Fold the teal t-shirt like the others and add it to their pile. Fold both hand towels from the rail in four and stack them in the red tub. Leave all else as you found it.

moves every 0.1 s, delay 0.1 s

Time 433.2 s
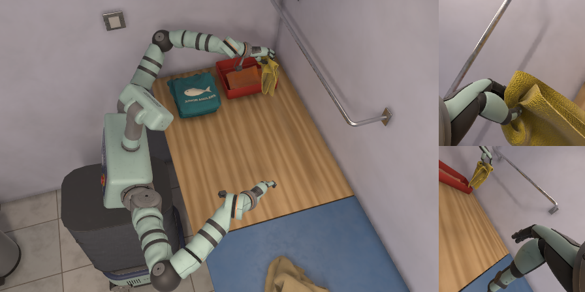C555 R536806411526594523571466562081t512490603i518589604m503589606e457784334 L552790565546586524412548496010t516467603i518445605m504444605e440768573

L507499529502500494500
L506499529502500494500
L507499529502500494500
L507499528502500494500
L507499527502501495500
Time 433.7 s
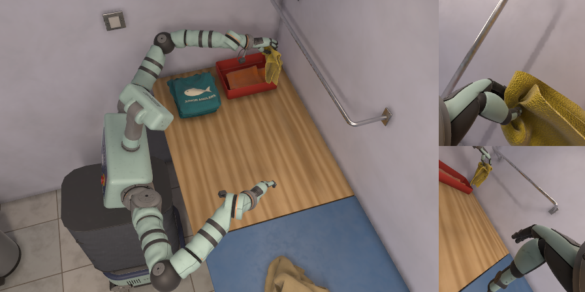C555 R536806411526594523570466562081t512490603i518589604m503589606e457784334 L557790582554580526417556498010t516467603i518445605m504444605e440773575

L507499526502501495500e509506498
L507500524502500494500e510505497
L507499523502500494500e511509498
L506499521502500495500e512510498
L506500519502500495500
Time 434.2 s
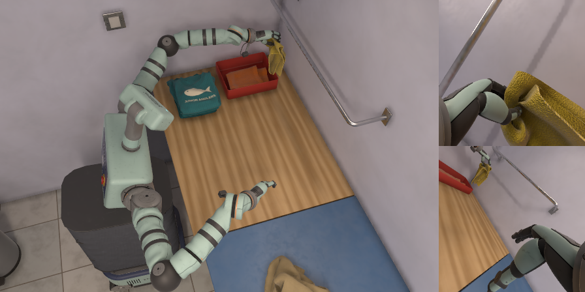C555 R536806411526594523571466562081t512490603i518589604m503589606e457785334 L562790596561574528423564501009t516467603i518445605m504444605e444777575

L506501517502500495500
L506501515502500496500
L505502515502500497500
L505502515501500497500
L505503514501501496500
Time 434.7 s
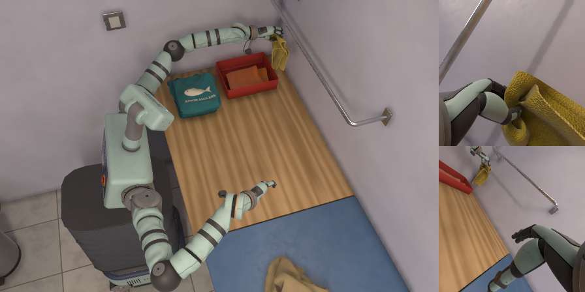C555 R536806411526594523571466562081t512490603i518589604m503589606e457785334 L567792605566569530427569503009t516467603i518445605m504444605e449783575

L505505512502501496500
L504505511502500496500
L504504510502500496500
L504503508502500496500
L503506507502500497500
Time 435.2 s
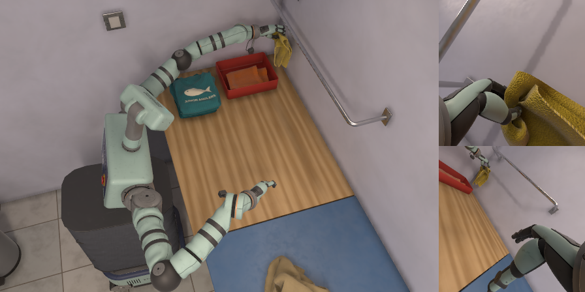C555 R536806411526594523571466562081t512490603i518589604m503589606e457785334 L570795613571564531432573505009t516466603i518445605m504444605e457795573

L500504503501500498500
hold
hold
L497498498
hold
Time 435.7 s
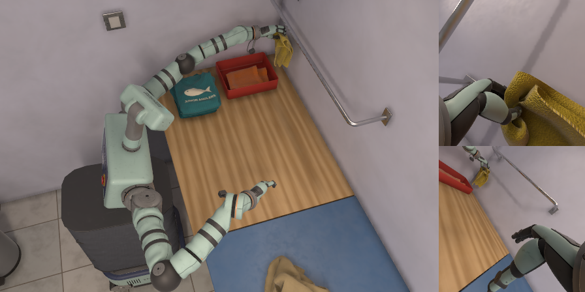C555 R536805411526594523570466562081t512490603i518589604m503589606e457785334 L572796614572562532433574506009t516466603i518445605m504444605e460799571

L498498498
hold
hold
hold
hold
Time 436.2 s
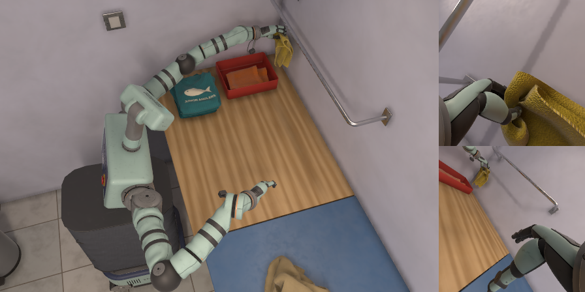C555 R536806411526594523571466562081t512490603i518589604m503589606e457785334 L572797614572562532433574506009t516466603i518445605m504444605e461799570

hold
hold
hold
hold
hold
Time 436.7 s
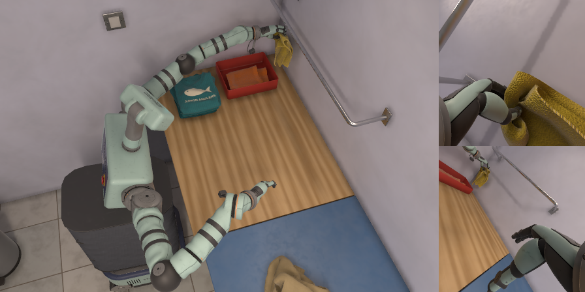C555 R536806411526594523571466562081t512490603i518589604m503589606e457785334 L572797614572562532433574506009t516466603i518445605m504444605e460799570

hold
hold
hold
hold
hold
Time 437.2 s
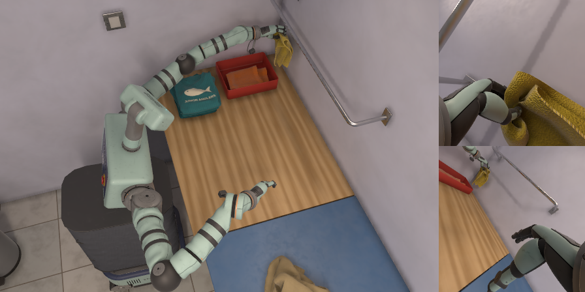C555 R536806411526594523571466562081t512490603i518589604m503589606e457785334 L572797614572562532433574506009t516466603i518445605m504444605e460799570

hold
hold
hold
hold
hold
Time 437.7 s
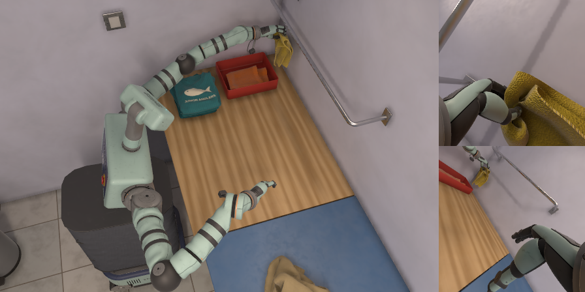C555 R536806411526594523571466562081t512490603i518589604m503589606e457785334 L572797614572562532433574506009t516466603i518445605m504444605e460799570

hold
L497509500
L498520502500500500500
L498524502
L498522501
L497519501500500500500
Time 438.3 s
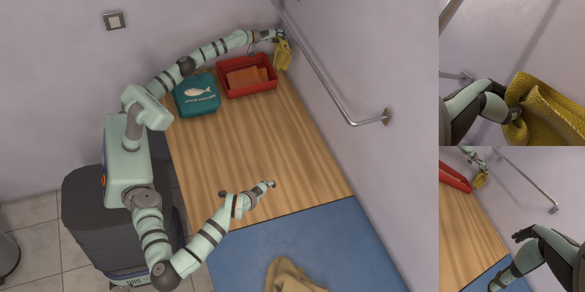C555 R536806411526594523571466562081t512490603i518589604m503589606e457785334 L572804616572562532433574505009t516466603i518445605m504444605e460803571

L497516500500500501500
L497513500
L497509499
L495507498499500503500
L493503498498500505500
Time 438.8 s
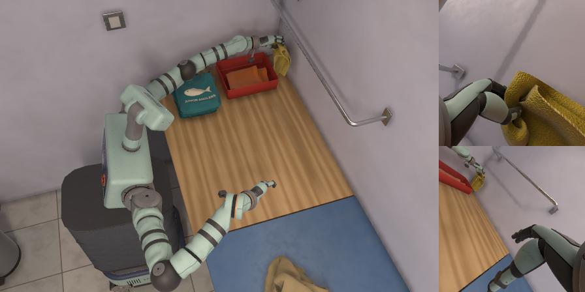C555 R536806411526594523571466562081t512490603i518589604m503589606e457785334 L572814617571563531432573505009t516466603i518445605m504444605e461809571

L491500496498500506500
L488501495498500506500
L485501496498500506500t500482492
L484501496498500507500e485484508
L484502495498500507500
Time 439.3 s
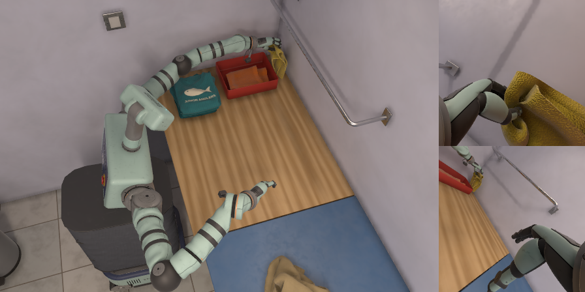C555 R536806411526594523570466562081t512490603i518589604m503589606e457785334 L567816616563572529424565503010t516467603i518445605m504444605e455804576

L485502495498500506500
L486502494498500506500
L486501495498500507500
L486501496497499507500
L485502496497499507500t500480491i499515495m500508497
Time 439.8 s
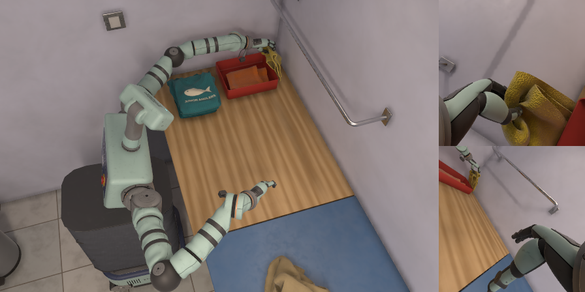C555 R536806411526594523571466562081t512490603i518589604m503589606e457785334 L560819614554580527417555500010t516468603i518446605m504445605e447796580

L485502495497499506500
L486501495498499506500
L486502495498499507500
L487503496497499507500m500508497
L487504496498499506500
